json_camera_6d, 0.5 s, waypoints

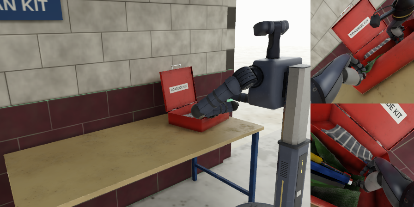R 485 91 2115, -4 94 33, -72 -26 64, 7, tips 15 31 124, 16 62 125, 7 43 74, -10 40 66, -22 39 59. L 420 101 1873, -27 77 58, 59 61 -53, 0, tips 16 -45 122, 20 -58 125, 4 -56 124, -13 -53 122, -28 -54 109. Base. Camera 697, -4 -97 -25
{"right": {"position": [0.485, 0.091, 2.115], "rotation": [-0.693, 0.213, -0.689, -0.720, -0.261, 0.644], "gripper": 0.007, "thumb": [0.015, 0.031, 0.124], "index": [0.016, 0.062, 0.125], "middle": [0.007, 0.043, 0.074], "ring": [-0.010, 0.040, 0.066], "little": [-0.022, 0.039, 0.059]}, "left": {"position": [0.420, 0.101, 1.873], "rotation": [0.761, -0.198, 0.618, 0.589, 0.610, -0.531], "gripper": 0.000, "thumb": [0.016, -0.045, 0.122], "index": [0.020, -0.058, 0.125], "middle": [0.004, -0.056, 0.124], "ring": [-0.013, -0.053, 0.122], "little": [-0.028, -0.054, 0.109]}, "base": [0.000, 0.000, 0.000]}

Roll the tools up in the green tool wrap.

{"right": {"position": [0.484, 0.079, 2.113], "rotation": [-0.693, 0.213, -0.688, -0.720, -0.230, 0.654], "gripper": 0.006, "thumb": [0.015, 0.031, 0.124], "index": [0.016, 0.062, 0.125], "middle": [0.007, 0.043, 0.074], "ring": [-0.010, 0.040, 0.066], "little": [-0.021, 0.039, 0.060]}, "left": {"position": [0.420, 0.101, 1.874], "rotation": [0.761, -0.197, 0.618, 0.589, 0.610, -0.531], "gripper": 0.000, "thumb": [0.016, -0.054, 0.118], "index": [0.020, -0.049, 0.122], "middle": [0.004, -0.054, 0.123], "ring": [-0.013, -0.053, 0.122], "little": [-0.028, -0.055, 0.109]}, "base": [0.000, 0.000, -0.001]}
